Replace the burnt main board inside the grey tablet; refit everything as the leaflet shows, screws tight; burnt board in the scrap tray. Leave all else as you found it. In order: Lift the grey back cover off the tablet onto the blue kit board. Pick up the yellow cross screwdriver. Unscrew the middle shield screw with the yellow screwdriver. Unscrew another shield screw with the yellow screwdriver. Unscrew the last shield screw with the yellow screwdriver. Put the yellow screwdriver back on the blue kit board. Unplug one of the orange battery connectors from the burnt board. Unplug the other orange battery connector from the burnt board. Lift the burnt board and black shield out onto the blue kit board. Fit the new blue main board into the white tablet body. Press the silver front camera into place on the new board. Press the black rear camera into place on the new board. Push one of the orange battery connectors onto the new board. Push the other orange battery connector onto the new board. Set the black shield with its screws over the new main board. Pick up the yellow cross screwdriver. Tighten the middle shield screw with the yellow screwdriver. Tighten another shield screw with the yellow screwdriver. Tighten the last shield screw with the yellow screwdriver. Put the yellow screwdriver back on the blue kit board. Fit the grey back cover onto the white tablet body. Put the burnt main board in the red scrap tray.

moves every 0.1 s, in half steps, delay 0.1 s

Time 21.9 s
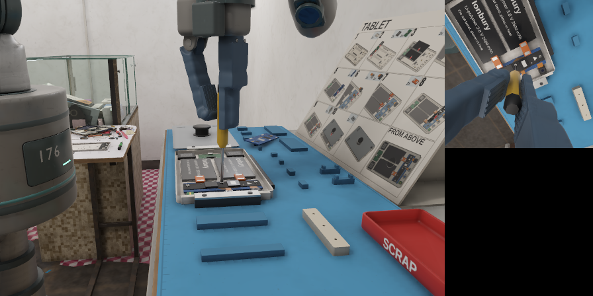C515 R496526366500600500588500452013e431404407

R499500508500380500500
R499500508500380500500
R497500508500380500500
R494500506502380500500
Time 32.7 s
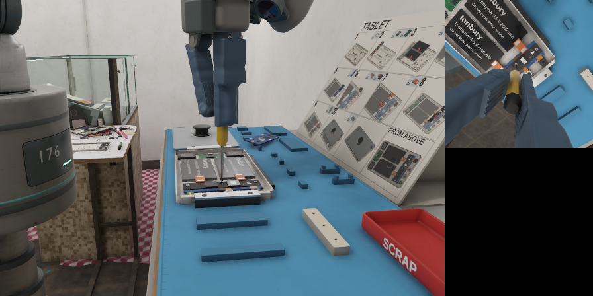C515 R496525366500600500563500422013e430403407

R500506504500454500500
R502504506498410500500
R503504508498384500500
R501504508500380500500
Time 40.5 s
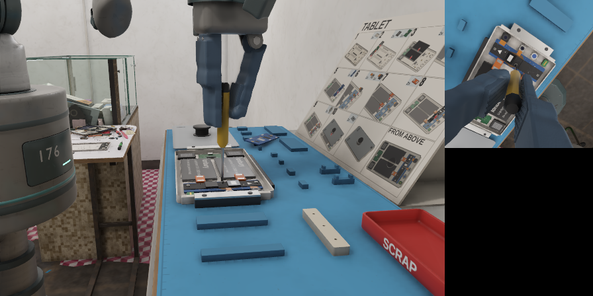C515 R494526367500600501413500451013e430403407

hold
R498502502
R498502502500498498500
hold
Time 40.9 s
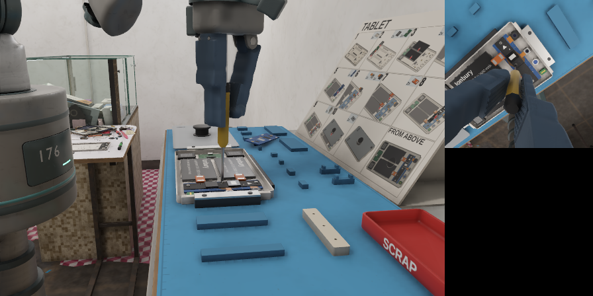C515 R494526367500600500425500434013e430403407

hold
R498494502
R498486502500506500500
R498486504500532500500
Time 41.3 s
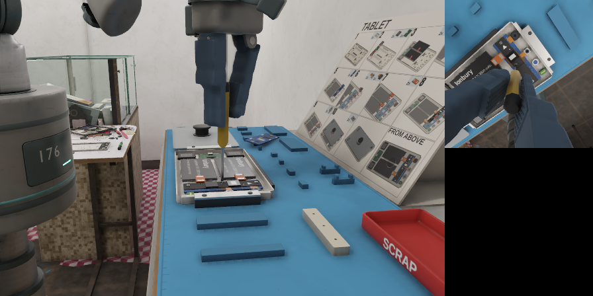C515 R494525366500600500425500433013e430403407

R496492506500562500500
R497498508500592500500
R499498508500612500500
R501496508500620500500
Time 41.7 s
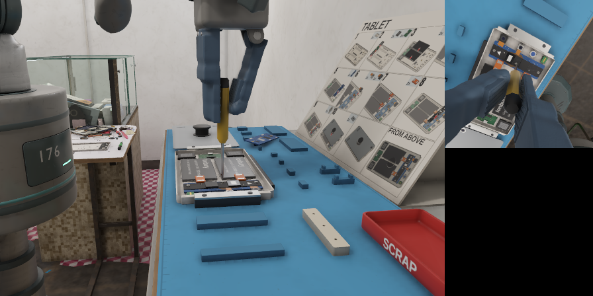C515 R494524367500600500402500479013e429402408

R501496508500620500500
R503496508500622500500
R502498506502622498500
R504498506502622498500
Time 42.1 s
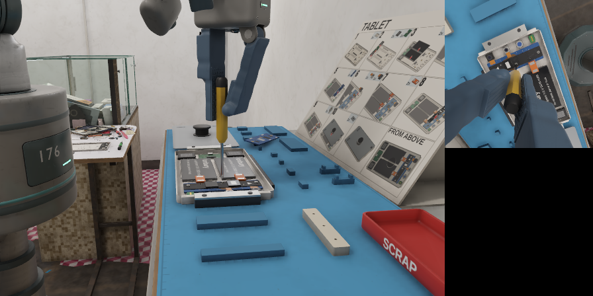C515 R494524368499600500422500563013e429402408

R502498504500622498500
R504496502500622500500
R504496502500622500500
R504498500500622500500
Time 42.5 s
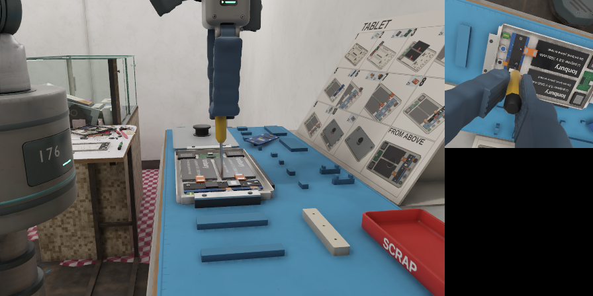C515 R495524369500600500489500599013e430402408

R504498500500622498500
R502496498500622498500
R502496496498622498500
R500498496498622500500
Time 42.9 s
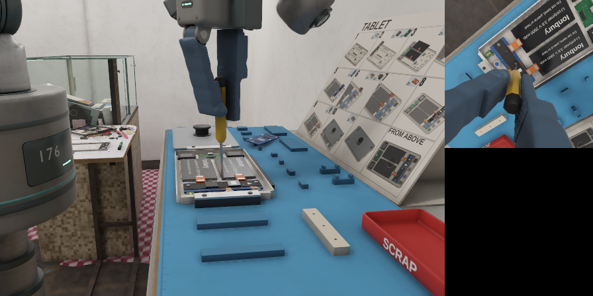C515 R496524368500600501578499562013e430403408

R500498496500622500500
R498496496500624500500
R496496496498624500500
R494498498498622500500
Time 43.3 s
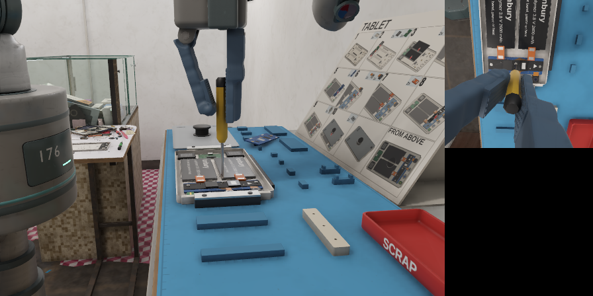C515 R496524366500600500597500477013e430403407

R494500500498614500500
R496502500500572500500
R498502502500526500500
R498504502500504500500
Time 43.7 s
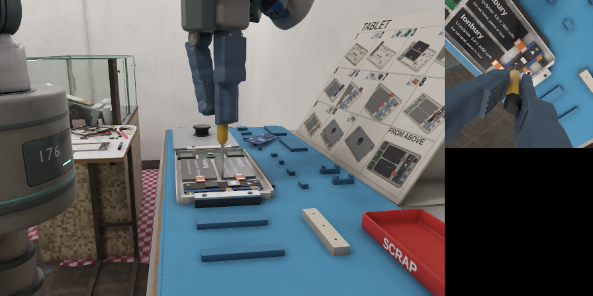C515 R496525366500600500563500423013e430403407

R498506502500494500500
R500504504500452500500
R502502506500408500500
R503502508498386500500
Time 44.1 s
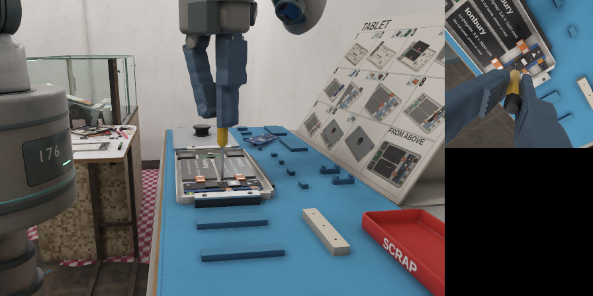C515 R496526366500600500579500438013e431404407

R501502508500382500500
R499502508500380500500
R499502508502380500500
R497502508500380500500
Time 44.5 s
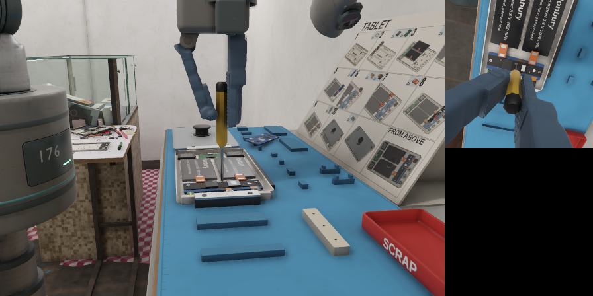C515 R497526367500600499598500519013e431404407

R496502506500380500500
R494502506500380500500
R494502504500380500500
R494502504500380500500
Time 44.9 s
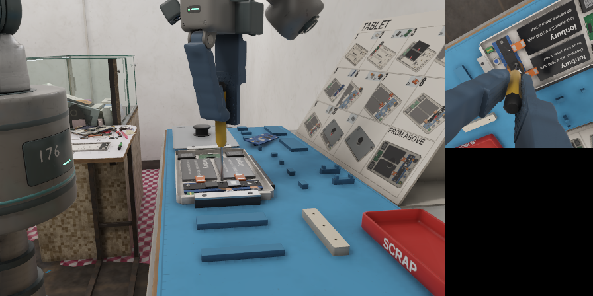C515 R496526368500600500558500581013e431403408

R494502502500380500500
R492502503500380500500
R492502501500380500500
R494502500498380500500
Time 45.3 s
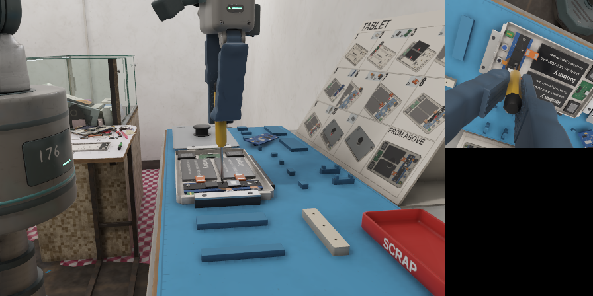C515 R495526369500600500465500594013e430403408

R494502498498380500500
R494502498498380500500
R496502496500380500500
R498502496498380500500
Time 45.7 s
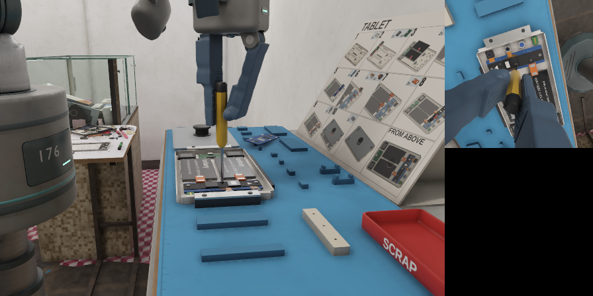C515 R494526368500600500406500534013e430402408

R498502496498380500500
R500502496498380500500
R500502496498390500500
R500502500498430498500
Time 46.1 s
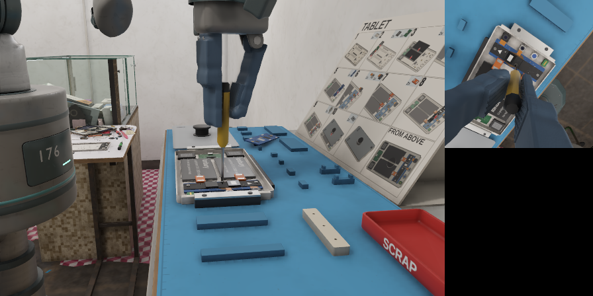C515 R494526367499600501413500451013e430403407

R498502502498472498500
hold
hold
R498494502
R498488502500504498500
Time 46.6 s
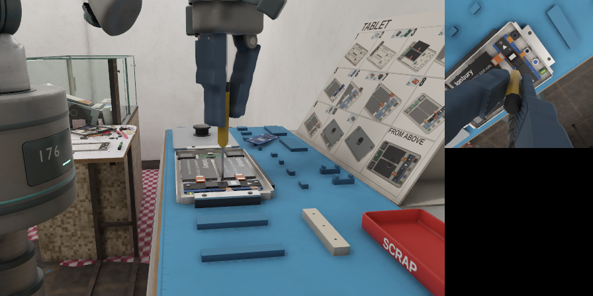C515 R494526367500600500425500434013e430403407

R498486504500530498500
R496492506500562500500
R497496508500592500500
R499498508502612500500
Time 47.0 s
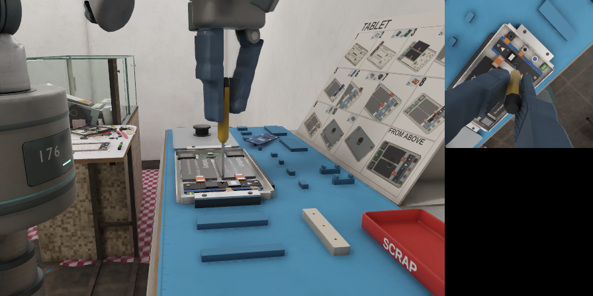C515 R494524367500600500412500452013e429402408

R501496508502620500500
R500496506502622500500
R503496508500622500500
R502498506500622500500
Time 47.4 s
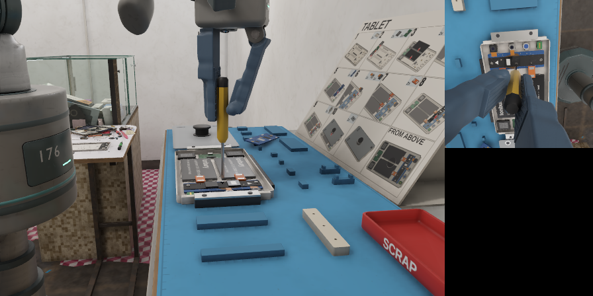C515 R494524368500600500406500534013e429402408

R504498506500622500500
R504498504500622498500
R504496502500622498500
R504496502500622498500
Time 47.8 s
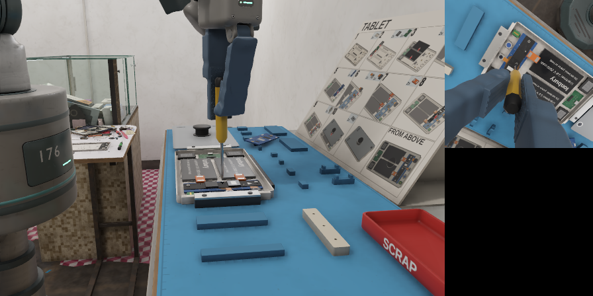C515 R495524369500600500468500595013e430402408

R504498500500622498500
R502498500500622498500
R502498498500622500500
R502496496500622500500
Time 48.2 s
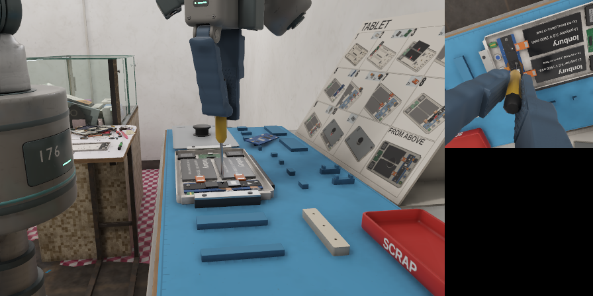C515 R496524368500600500544500590013e430403408

R500498496500622500500
R498496496498622498500
R496496496498622500500
R496496496498622500500
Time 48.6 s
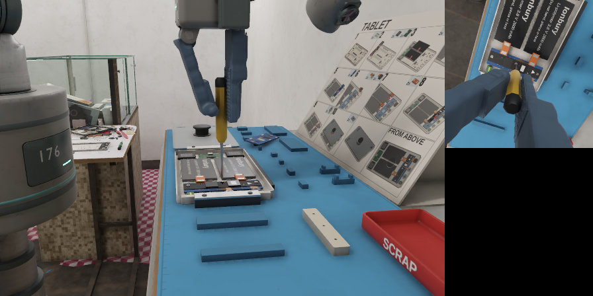C515 R496524367500600500599500511013e430403407

R496500498500622500500
R494502498500614500500
R496500500498574500500
R498500502498528500500
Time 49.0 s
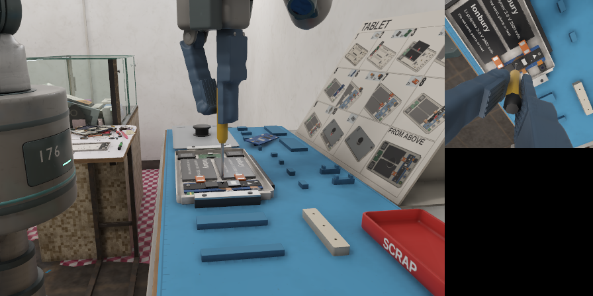C515 R496525366500600500572500431013e430403407

R498502504
R498506502500492500500
R500504504500452500500
R502502506500410500500
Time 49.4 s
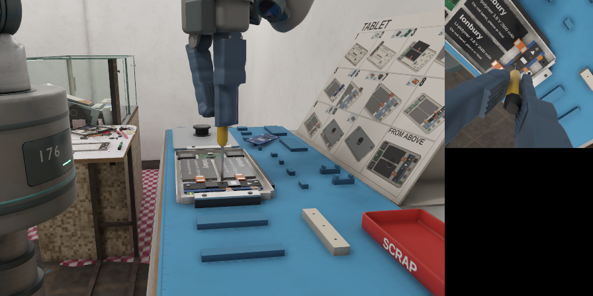C515 R496526366500600500565500424013e431403407

R502502506500386500500
R500502506500380500500
R499502508500380500500
R499502508500380500500
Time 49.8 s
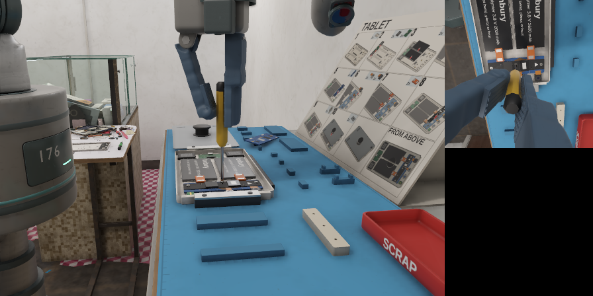C515 R497526367500600500599500487013e431404407

R497502508500380500500
R497502508500380500500
R494502506500380500500
R494502506500380502500
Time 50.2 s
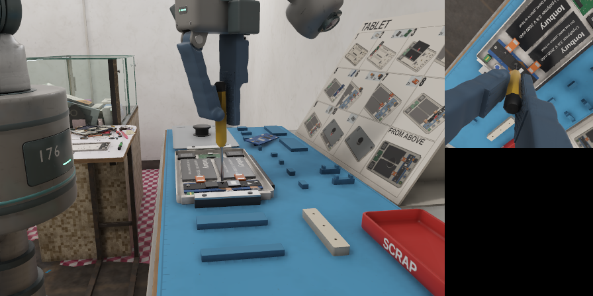C515 R496526368500600499574500567013e431403408

R492502505500382502500
R492502505500382500500
R492502503500380500500
R492502501500380502500
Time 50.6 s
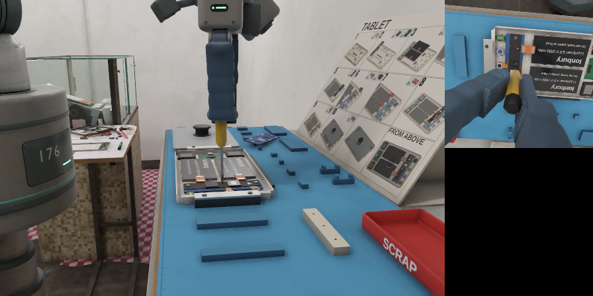C515 R495526369500600500497500600013e430403408

R492502501500380502500
R492502499500380500500
R494502498500380500500
R496502496498380500500
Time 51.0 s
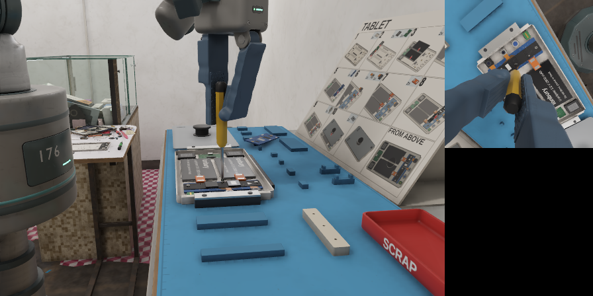C515 R494526368500600500429500570013e430402408

R496502496498380500500
R496502496498380500500
R498502496498380500500
R500502498498388500500
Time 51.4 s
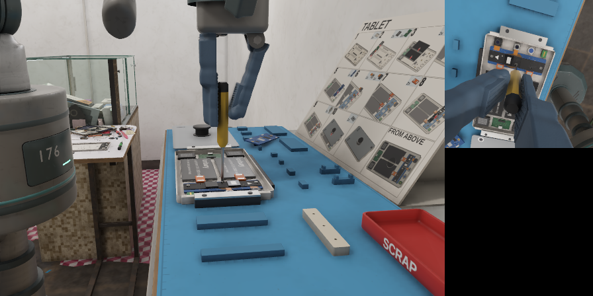C515 R494526367500600500402500481013e430402407

R500502500500430500500
R498502502500472500500
R498502502
hold
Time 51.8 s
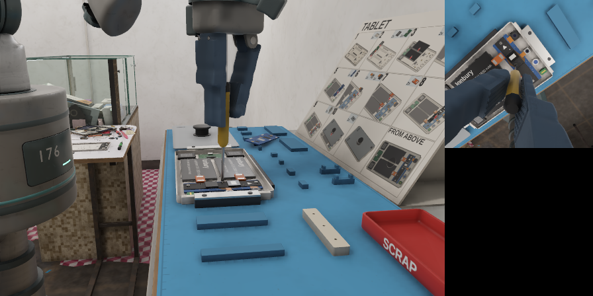C515 R494526366500600500425500434013e430403407

R498500502
R498492502
R498486504498508500500
R496486506498550500500
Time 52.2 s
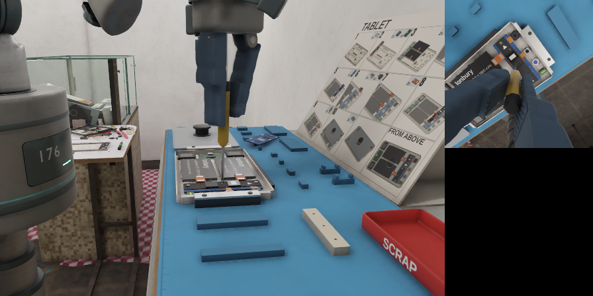C515 R494525366500600500425500434013e430403407

R497492508500594498500
R496496506500616498500
R496496506502620500500
R496496506502620500500
